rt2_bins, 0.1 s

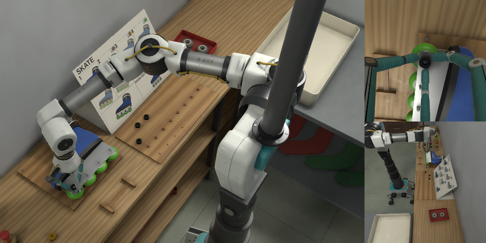R 500 212 96, 1 0 -100, 92 -40 0, 26, tips 0 -19 199, 17 10 200, -17 10 200. Base. Camera -178 689 1487, 30 -52 -80, -84 -55 4

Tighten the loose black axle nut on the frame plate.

0 128 128 128 129 129 174 217 128 128 128 128 128 128 128 128 128 128 128 128
